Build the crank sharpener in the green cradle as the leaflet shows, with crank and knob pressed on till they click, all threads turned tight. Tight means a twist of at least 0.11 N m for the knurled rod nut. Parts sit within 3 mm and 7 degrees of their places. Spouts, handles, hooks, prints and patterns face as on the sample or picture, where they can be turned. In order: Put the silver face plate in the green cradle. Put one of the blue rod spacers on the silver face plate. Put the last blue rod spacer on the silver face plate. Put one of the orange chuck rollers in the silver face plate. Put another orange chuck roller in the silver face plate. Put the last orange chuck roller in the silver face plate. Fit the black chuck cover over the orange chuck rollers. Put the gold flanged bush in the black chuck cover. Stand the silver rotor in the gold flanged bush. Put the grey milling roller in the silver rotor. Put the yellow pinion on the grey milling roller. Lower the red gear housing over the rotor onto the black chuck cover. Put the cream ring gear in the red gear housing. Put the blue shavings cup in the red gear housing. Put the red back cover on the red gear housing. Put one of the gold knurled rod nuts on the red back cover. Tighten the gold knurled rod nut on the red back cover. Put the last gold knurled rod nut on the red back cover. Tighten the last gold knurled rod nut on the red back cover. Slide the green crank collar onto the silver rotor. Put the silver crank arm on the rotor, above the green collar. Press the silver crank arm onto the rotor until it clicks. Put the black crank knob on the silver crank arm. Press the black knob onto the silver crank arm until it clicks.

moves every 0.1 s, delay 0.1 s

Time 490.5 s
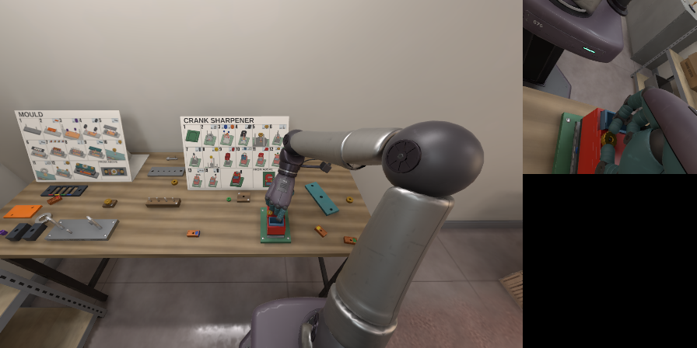C545 R515636339495600499462497408006t517532606i518561608m507544564r490543557l478542552e552541296 E500545

R501500500496535501500
R501500500495552499500
R501499500495564498500
R501499500494570498500
R502499500494572498500
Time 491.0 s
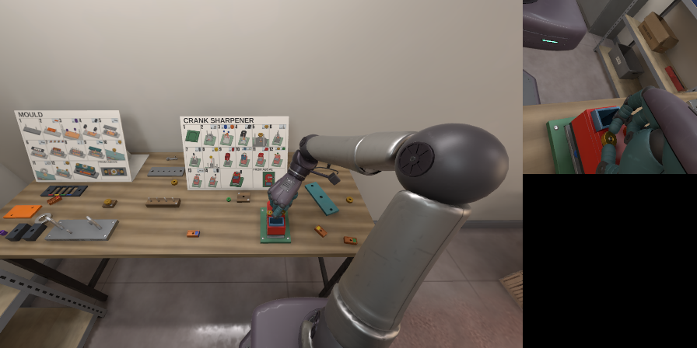C545 R515636339491600497424491436006t517532606i518561608m507545563r490542556l478542551e553539290 E500545

R502500500494573498500
R502500499494573498500
R502500499494569498500
R502500499496551499500
R501500499498530499500
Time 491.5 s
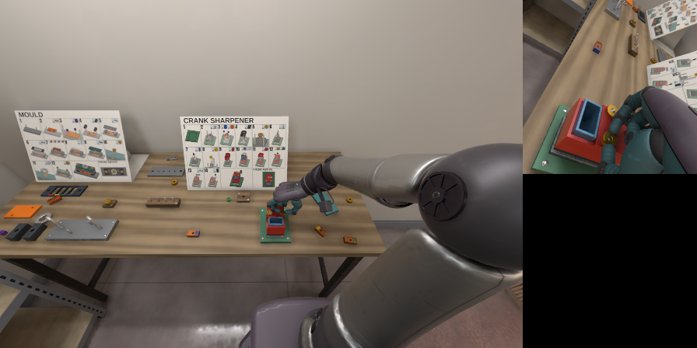C545 R515636340491600497404493527006t517532606i518561607m507545563r490542556l478542551e544531270 E500545

hold
hold
hold
hold
hold
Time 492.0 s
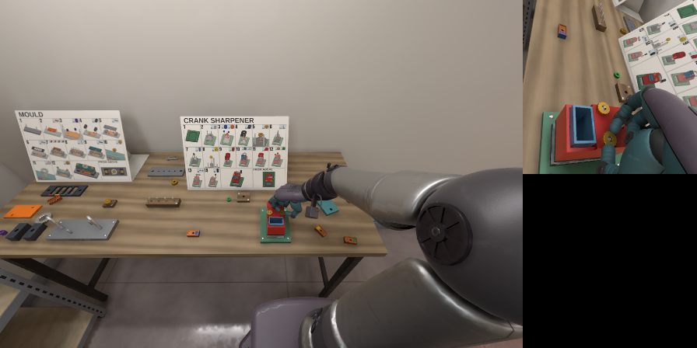C545 R515636340491600497414494551006t517532606i518561607m507545563r490542556l478542551e539530263 E500545

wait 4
R499500499501489501500t501501499i501497499
R499499499502477501500t499500500i500499500
R499498499503457501500t500498500i500502500
R499498500505442502500t499495501i499504500
R499498500506431502500t500496501
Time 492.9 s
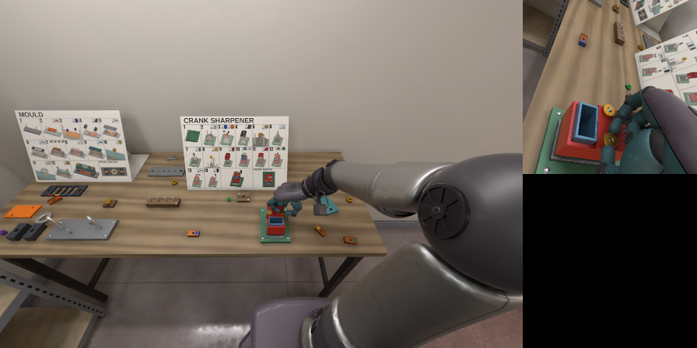C545 R515636340492600497404493526008t517530607i518562608m507545563r490542556l478542551e543531268 E500545

R500499500506426503500t500497500i500503500
R500500499506425503500t501500499i500502500m500499504r500498502l500499501
R500501498506424503500m500498507r500498506l500499503
R500501498506424502500m500498508
R500501498506428502500m500500506l501499506
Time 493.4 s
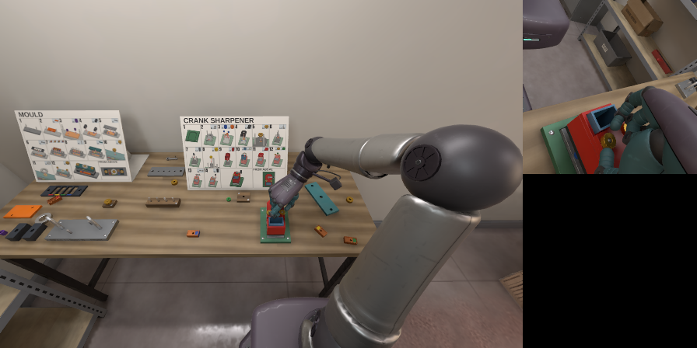C545 R514636339491600497427491432012t517528606i518566608m507543568r490540560l478541553e553538289 E500545

R500500499504447501500m500500504r500500502l501499503
Rr500500502l500500503
R501499499501488500500r500500502l500500502
Rr500500502
Rr500500502
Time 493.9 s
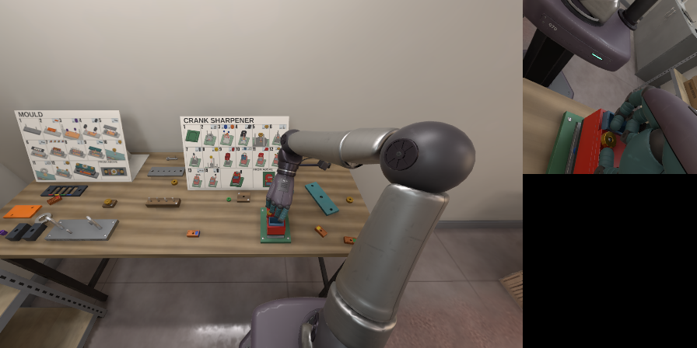C545 R514636339491600497475495403012t517528606i518566608m507543574r490540564l478540558e553543299 E500545

Rr500500502
Rt500505500i500495500l501499501
R500500499500502500500
R500500500499505500500i500495500
R500500500499512500500t500498500i500495500
R501499500498521500500i500499499
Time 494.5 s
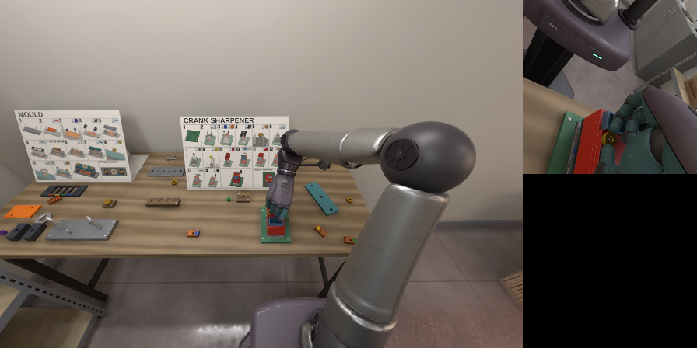C545 R514636339491600497473495404006t517531606i518562608m507543574r490540566l479539560e553542299 E500545

R501499500497538499500t501502498i501496497m500500499r500500498l500501499
R501500500496555498500t501507497i501494496m500500497r500500497l501500497
R501500500494568498500t501505498i501495498l501500497
R501500500494574498500m500500497r500500497l501500497
R502500500493576498500t501505498i501494498m500500497r500500497l500500497
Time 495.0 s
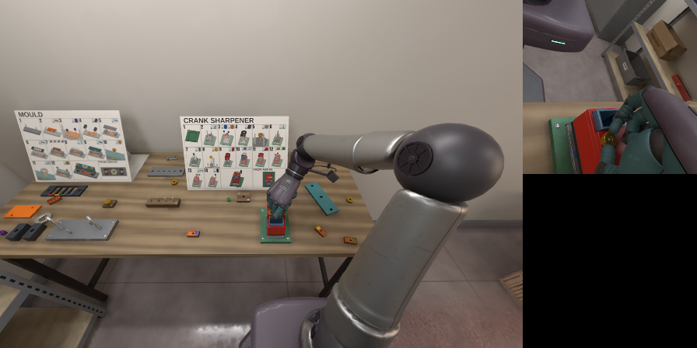C545 R514636339492600497429492430006t517531606i518561607m507543571r490540564l479539557e554539291 E500545

R502500500493577498500i501493497m500500497r500500497
R502500500493577498500t500506497m500500497r500500497l500500498
R502500499494574498500m500500497r500500497l500501498
R502500499496554498500t501506497m500500497l500501498
R501500499498532499500
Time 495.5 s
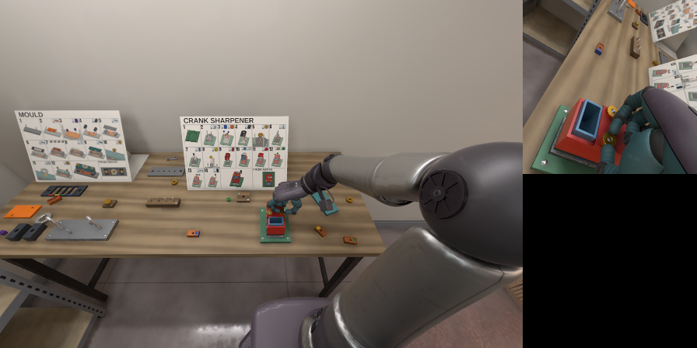C545 R515636340491600496403493525005t517532606i518561607m507543567r490540559l479540553e544532270 E500545

R501500499m500501498r500501498l500501499
hold
hold
Rm500501499r499501499l500501499
R500500499500498500500t501504498i501494498
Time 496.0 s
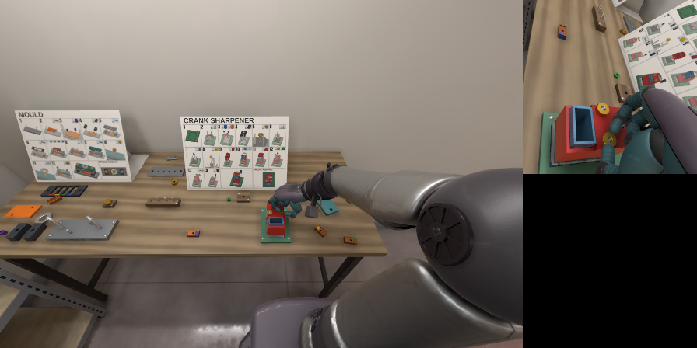C545 R515636340491600497414494551006t517532606i518561607m507544564r490541557l478541552e539530263 E500545

R500500499501489500500t500502499i500498499r500501500
R500499499502477501500t500499500i500501500m500499501r501499501l500499501
R499499499504458502500t500496501i500503500
R499498499505442502500t500495500i500504500
R499499500506431502500
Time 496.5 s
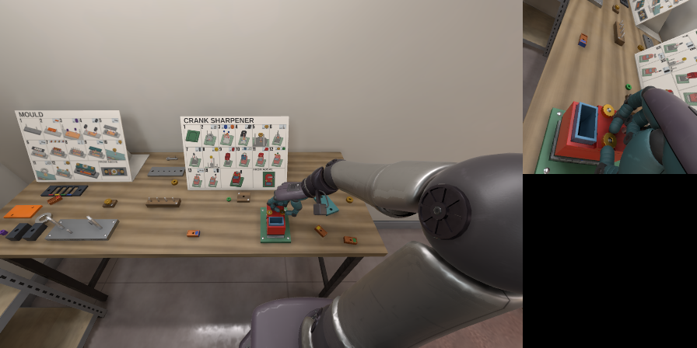C545 R515635340491600497404492526009t517529607i518563607m507544564r491540557l478541552e543531268 E500545

R500499500506426502500t500499499i499503500m500500504r500499502l501499502
R500500499506425503500m500500506r499501505l501499504
R500501499506424503500m500500506r499501505l500499503
R500501498506424503500m500500506r500499503
R500501498506428502500r500499503l500500502
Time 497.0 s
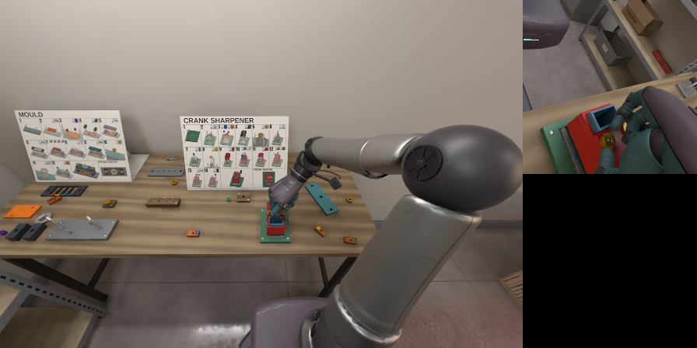C545 R514635339491600497427492432013t517527606i517566608m507544570r490541562l478540555e553538289 E500545

R500500499504447501500r500500502
Rm500500501r500500502
Rr500500502l500500502
hold
hold
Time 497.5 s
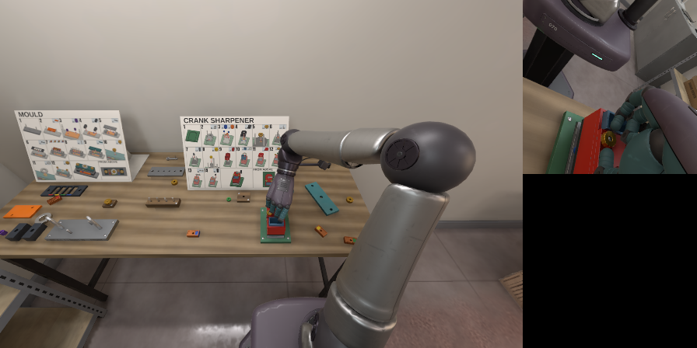C545 R514636339492600497475495403013t517527606i517567608m507544574r490540565l478539558e553543299 E500545

Rl501500501
Rt500505500i500495500
R501500499500502500500
R501500499500505500500i501495500e497498497
R501500499499511500500
R501499499499520500500t500498499
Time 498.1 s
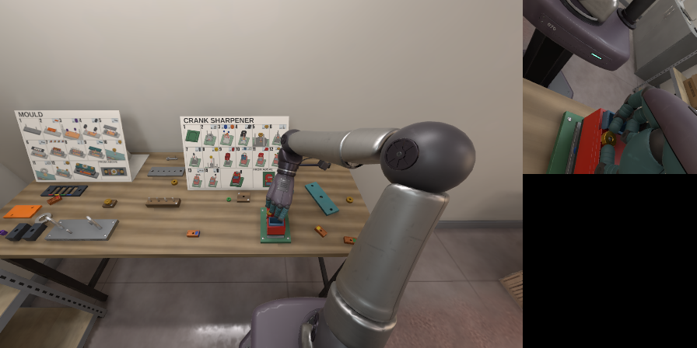C545 R514636339492600497472494404007t517531606i518562608m507544574r490540566l479539559e553543299 E500545

R501499500497538499500t501501499i501496498m500500499r500501498l500500499
R501499500496556498500t501505497i501493496m500500497r500500497l500500497
R501500500494568498500t501506497i501493496
R502500501494574498500t501508497i501492497m500500497r500500497l501500497
R502499500493576498500m500500497r500500497
